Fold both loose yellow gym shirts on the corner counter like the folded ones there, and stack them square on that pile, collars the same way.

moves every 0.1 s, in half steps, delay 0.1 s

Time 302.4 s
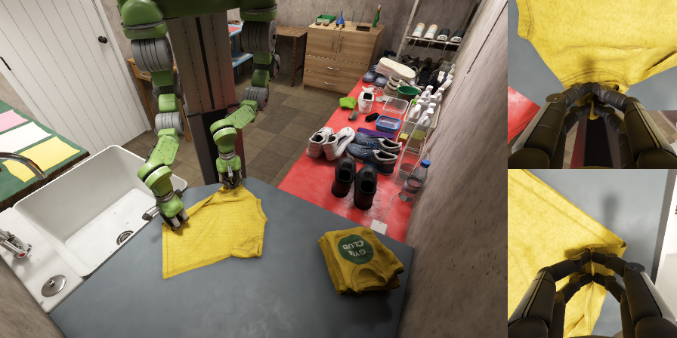C543 R421685377500600500421500561000t519491644i518506643m482507644r482492644e411630453 L468682421500600499402500483000t518504647i518495648m482493646r482508646e494626494

hold
R500498504i500470481m500468479r500532479
R498494505500502500500
R496490506
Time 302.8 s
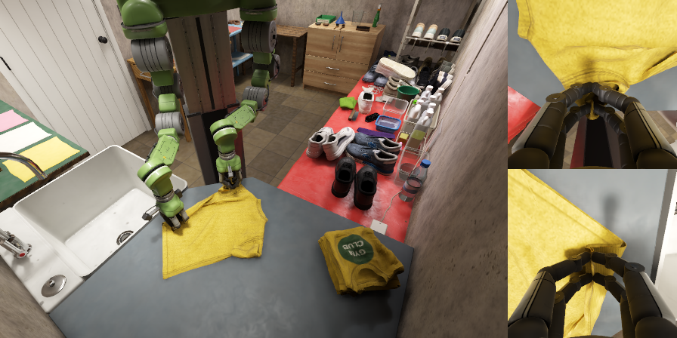C543 R421685378500600500421500562000t519491644i518506643m482508644r482492644e411630454 L468682421500600499402500483000t518504647i518495648m482493646r482508646e494626494

R493486509500504500500
R492484512500506500500
R492482512500506500500
R492482512500506500500
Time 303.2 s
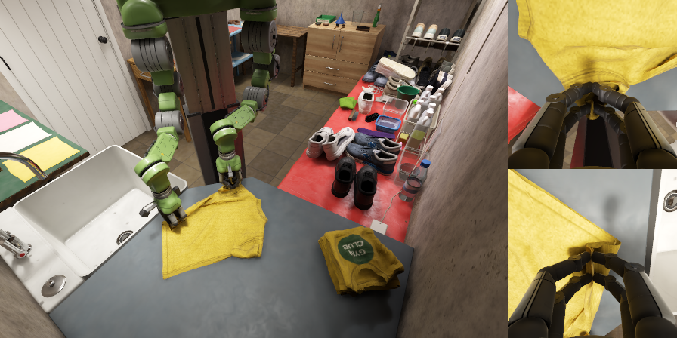C543 R419682379500600500424500565000t519491644i518506643m482508644r482492644e411629455 L468682421500600499402500483000t518504647i518495648m482493646r482508646e494626494

R493484509500504500500
R494488507500504500500
R498492505
R499496503
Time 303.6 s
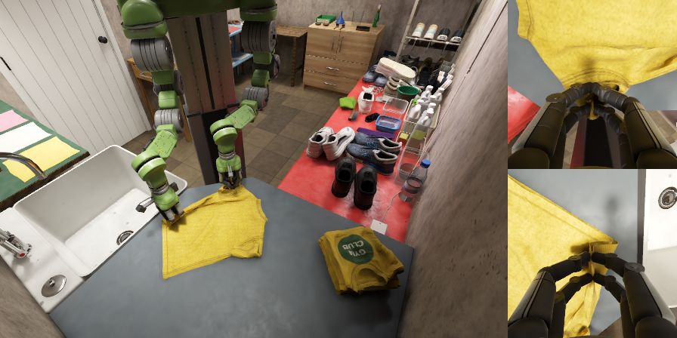C543 R418679381500600500426500567000t519491644i518506643m482508644r482492644e410628456 L468682421500600499402500483000t518504647i518495648m482493646r482508646e494626494

hold
hold
R495498510500506500500 L502488495
R491498521500514500500 L504478488496502500500
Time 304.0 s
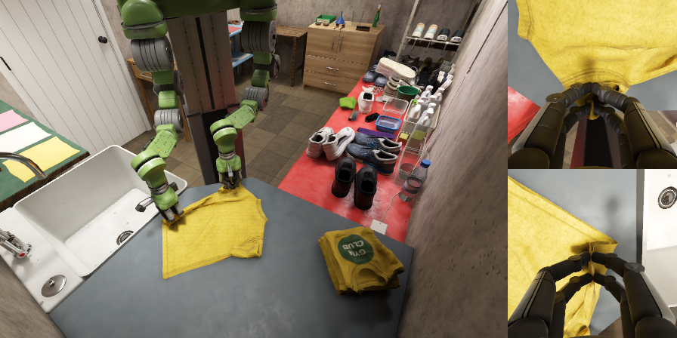C543 R418679381500600500426500567000t519491644i518506643m482508644r482492644e410628457 L468682421500600500402500483000t518504647i518495648m482493646r482508646e494626494

R490498523500516500500 L504474483493504498500
R489498521500516500500 L504476481493504498500
R490500519500516500500 L505480481495504498500
R491500516501516502500 L505484481495504498500
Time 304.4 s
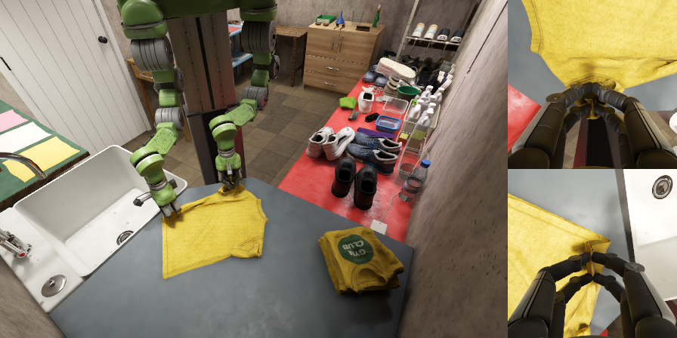C543 R415679385500600500434500576000t519491644i518506643m482507644r482492644e409629461 L469676417501600495401500485000t518504647i518495648m482493646r482508646e494625492

R492500514503516501500 L505486479494502500500
R494498511500516500500 L505488479494502500500
R494498511500516500500 L506490476496504500500
R495500510500514500500 L505492474496504500500
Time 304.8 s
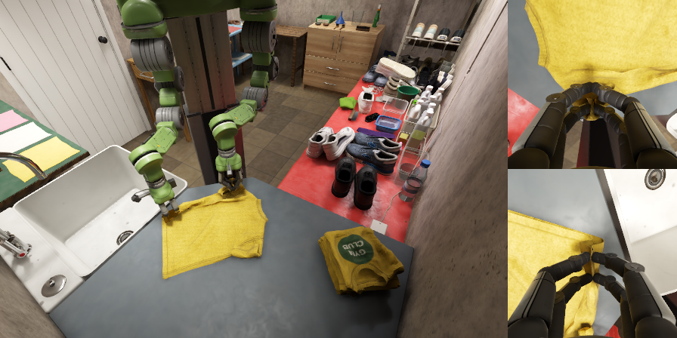C543 R414679387500600500444500583000t519491644i518506643m482507644r482492644e409629463 L470674412501600492401500488000t518504647i518495648m482493646r482508646e493625490

R497500508500514500500 L507494474494504500500
R496500506500516500500 L509496473493504498500
R496500506500516500500 L510496470
R496500506500514500500 L508496471496502500500
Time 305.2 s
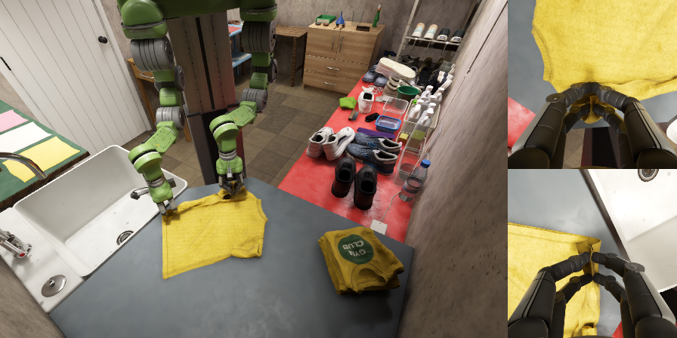C543 R412679389500600500454500589000t519491644i518506643m482507644r482492644e409630464 L472673405502599488400501491000t518504647i518495648m482493646r482508646e493625486

R498500505500514500500 L506496472494504500500
R500502504500514500500 L507498474494504500500
R501502502500512500500 L508500476496504500500
R501500497 L508502476496504500500
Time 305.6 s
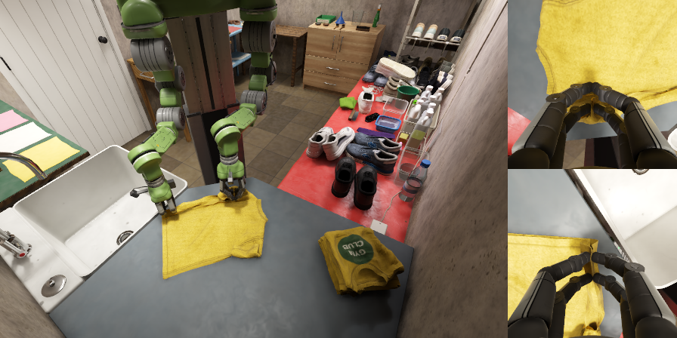C543 R412680389500600501464499593000t519491644i518506643m482507644r482492644e409631465 L473673398501599485400500493000t518504647i518495648m482493646r482508646e492625481

R503500492500504500500 L507504474496502500500
R505502490500504500500 L508506476496502500500
R504502488498506501500 L508508476496504500500
R504502488498506501500 L508510476496504500500
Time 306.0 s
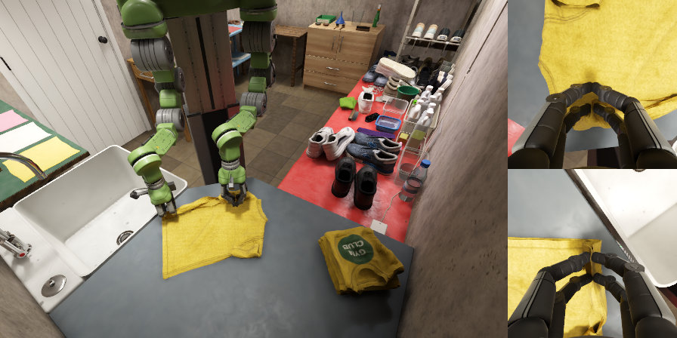C543 R413681387500600501467499594000t519491644i518506643m482507644r482492644e409631463 L475674392501598482400500495000t518504647i518495648m482493646r482508646e492625478

R504502488500504500500 L507508478494504500500
R504502488500504500500 L505508481
R505504490 L505508481498504501500
R503504490500502500500 L505508479498504501500
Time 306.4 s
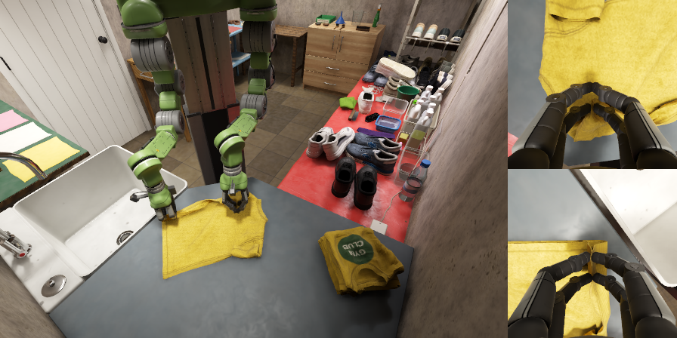C543 R413682383500600500470499596000t519491644i518506643m482507644r482492644e409632459 L476677386501598480400500499000t518504647i518495648m482493646r482508646e492625474

R503504490500502500500 L505508481
R503502490498504501500 L505508481500502500500
R503504492 L506508483500504500500
R505504492 L504506483498504501500
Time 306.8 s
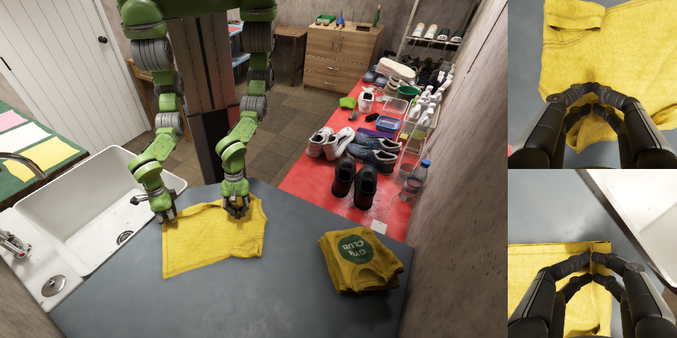C543 R414683381499600500472500596000t519491644i518506643m482507644r482492644e409632457 L477679382500598480400500500000t518504647i518495648m482493646r482508646e492625471

R505506492500502500500 L505508485498504501500
R504506494 L505508485
R503502497 L503504492500502500500
hold
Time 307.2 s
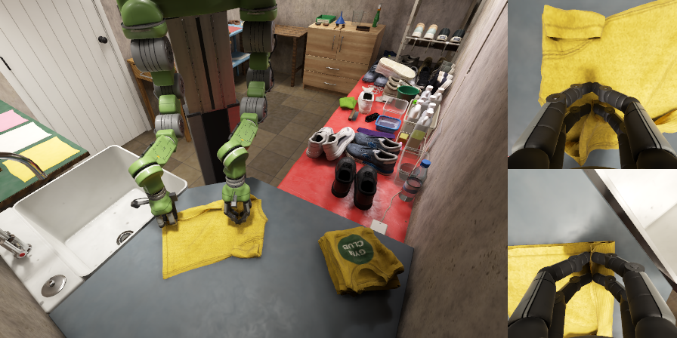C543 R415684379499600501473499596000t519491644i518506643m482507644r482492644e410633455 L478680378499598479400500503000t518504647i518495648m482493646r482508646e492625467

hold
hold
L501498502
R500498500 L501500497
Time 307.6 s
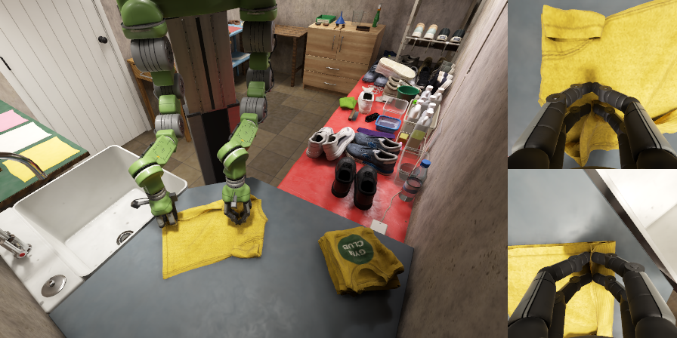C543 R415684379500600500473500596000t519491644i518506643m482507644r482492644e410633455 L478681378499598480400500503000t518504647i518495648m482493646r482508646e492624467

L503502492
R502500499 L505502490500502500500e500504489
R502500499 L505500490
R502498499 L505500490
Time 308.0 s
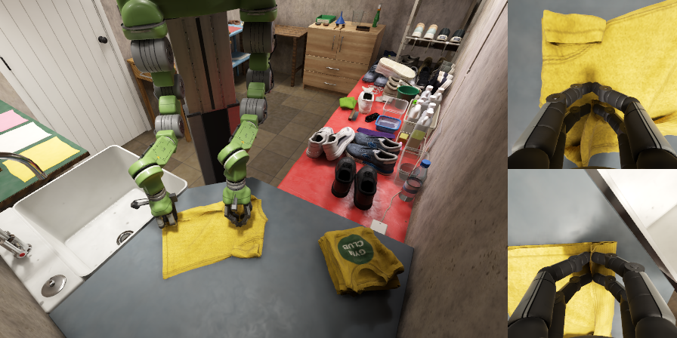C543 R415685378499600500473499596000t519491644i518506643m482507644r482492644e410633455 L478681376499598480400500504000t518504647i518495648m482493646r482508646e492625465

R502498499 L503500492497502499500
L503500497
R501498502
hold
hold
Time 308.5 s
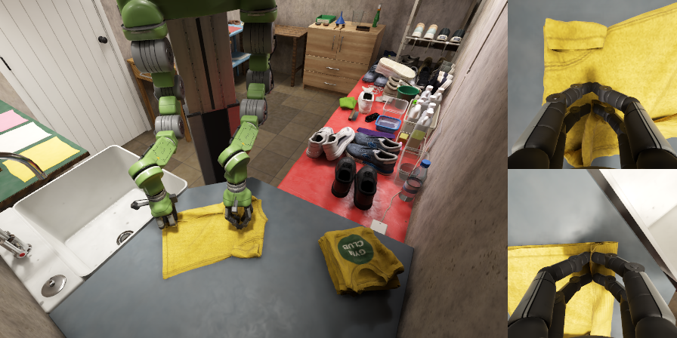C543 R415684378499600500473500596000t519491644i518506643m482507644r482492644e410633454 L479681374500598479400501505000t518504647i518495648m482493646r482508646e492625464

hold
R502498499t500521488i500473483m500470481r500530481 Lt500473483i500538472m500535476r500464476
R501498497t500519490i500475486m500472484r500528484 Lt500482489i500528482m500526485r500473485
R503498497t500514493i500482490m500479489r500521489 Lt500499497i500506495m500507497r500493497
R503498497t500502499i500497499m500495498r500505498 Lt500503500i500497499m500500501r500500501
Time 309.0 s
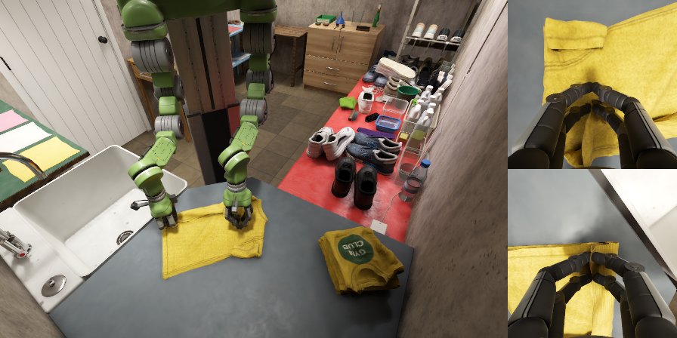C543 R415684377499600500473499596000t519491644i518506643m482508644r482492644e410633453 L479681374500598479400501505000t518505647i518495647m482492646r482508646e492625464

R501498497t500494502i500509503m500507502r500493502 Lt500508500i500491499m500493500r500506500
R501498497t500493502i500510503m500508502r500491502 L501498502t500504500i500495500m500496500r500503500
R503498497t500490502i500514503m500512502r500488502 Lt500507500i500492500m500492500r500508500
R503498497t500496500i500506501m500505501r500495501 Lt500503500i500497500m500497500r500503500
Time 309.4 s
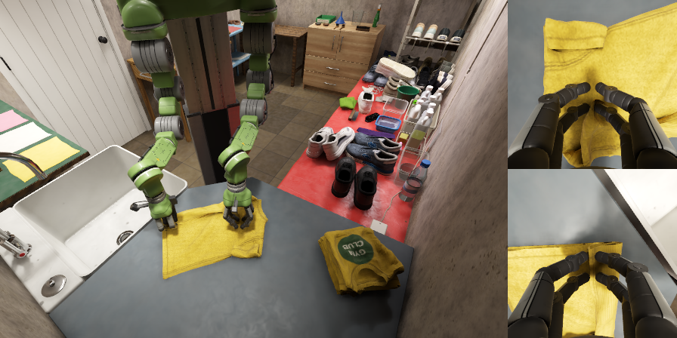C543 R415684376500600500473500596016t519484647i518515646m482515646r482484646e410633452 L479681374500598479400501505008t518512646i518488646m482487646r482513646e492625464

R501498497t500495500i500506501m500506501r500494501 L503498501t500506500i500493500m500494500r500506500
R501498497t500498500i500502500m500503500r500497500 Lt500503500i500497500m500498500r500502500
R503498497t500495500i500505500m500506500r500494500 Lt500506500i500494500m500495500r500505500
R503498497i500504500 L501496504t500503500i500497500m500497500r500503500
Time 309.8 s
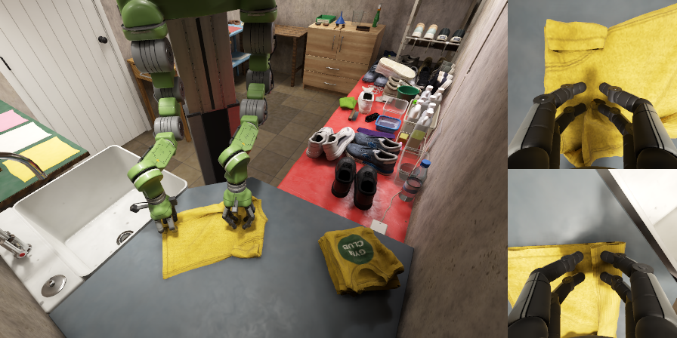C543 R415684375499600500473499596026t519479647i518521647m482521647r482479647e410633451 L479681374500598479400501505020t518518646i518482646m482482646r482518646e492624464

R505496490 L501486502503504501500t500504500i500496500m500496500r500504500
R507496484t500498500i500502500m500502500 L502476499503506501500i500497500m500497500r500503500
R507496480 L502470499502508499500t500502500i500497500m500497500r500503500
R505496481i500501500m500501500r500499500 L504470499504508499500t500502500i500497500m500497500r500503500
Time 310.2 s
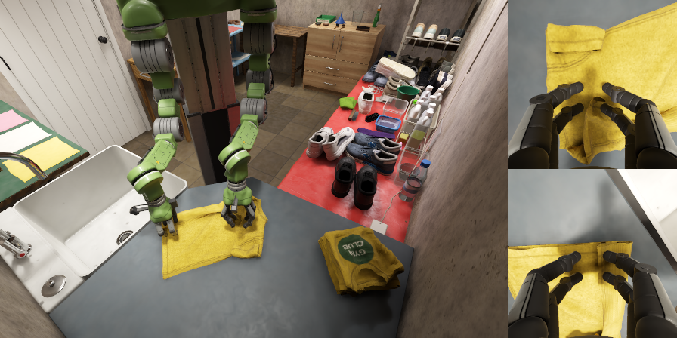C543 R416684372499600501473499596032t519476647i518524647m482524647r482476647e410632448 L479678374499598480400500508027t518522646i518479646m482479646r482521646e492623463

R505494481i500501500 L503470497504508500500t500502500
R504494481t500499500i500502500m500501500r500498500 L503470497502508499500t500502500i500498500m500498500r500502500
R504492481r500499500 L503470497501514497500
R504488483t500498500m500502500r500499500 L503472497502520495500t500502500i500498500m500498500r500502500
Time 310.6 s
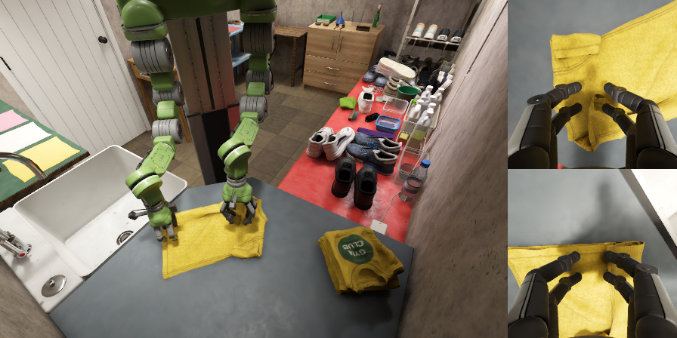C543 R417683366499600501473499596035t519475647i518526647m482525647r482474647e411631443 L480671373498598482401501517032t518524646i518476646m482476647r482524647e492619460

R504480481i500501500r500499500 L505472496502524495500t500501500
R502474482i500501500m500502500r500498500 L505472496502524495500t500501500i500498500r500502500
R501466480t500499500i500501500 L507472495502524493500t500501500m500499500r500501500
R500462483t500499500i500502500r500498500 L508472493502524493500t500502500m500498500r500501500
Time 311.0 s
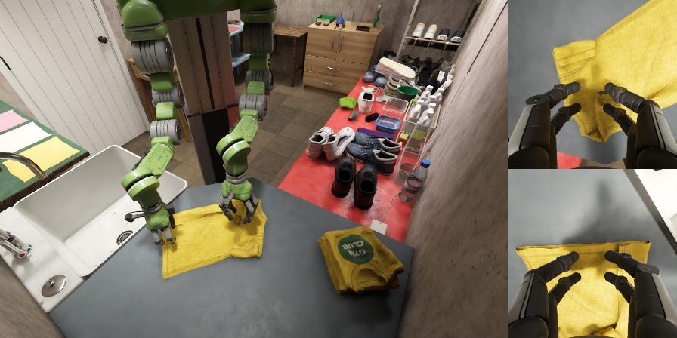C543 R418679363499600501473499596037t519473647i518527647m482527647r482473647e411629439 L480666371499599484405505532035t518526646i518474646m482474647r482526647e492616457

R499456481t500499500m500501500 L510474492502524493500i500499500r500501500
R499452481t500498500i500502500m500502500 L510474492502524493500i500498500r500502500
R497448482r500499500 L510472492502524495500t500501500m500499500
R498448484 L510472492502522495500i500499500r500501500
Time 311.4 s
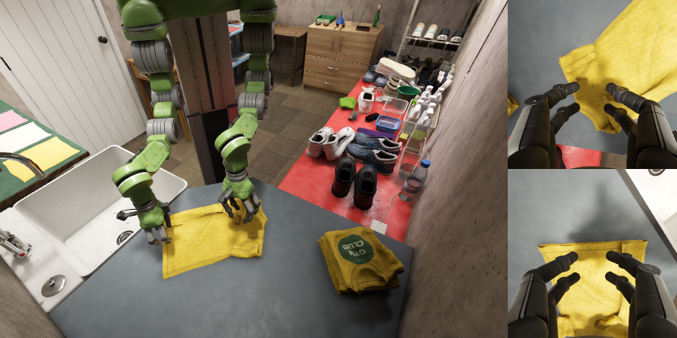C543 R417670358500600500473500596041t519471647i518528647m482528647r482472647e412624434 L482661369502599486413509549039t518527646i518473646m482473647r482527647e492613454

R498466490 L507484497500514496500
L503494501
hold
L501498502500500500500
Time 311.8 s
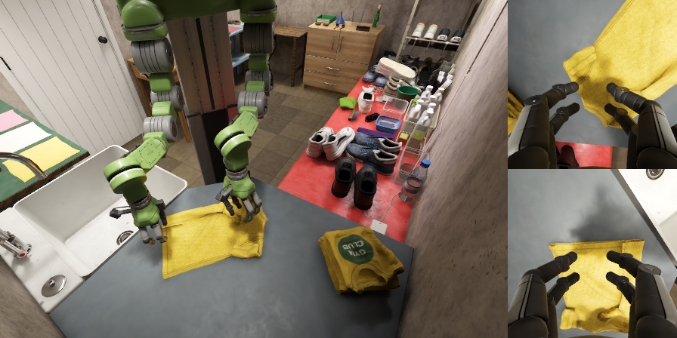C543 R417664356499600500473499596042t519471647i518529647m482529647r482471647e412620431 L483658368503599486418510556040t518528646i518472646m482472647r482528647e492611452

hold
hold
L501498504
R505498502 L504498505 B500500499
R510498503 L507498508500498500500 B501500496
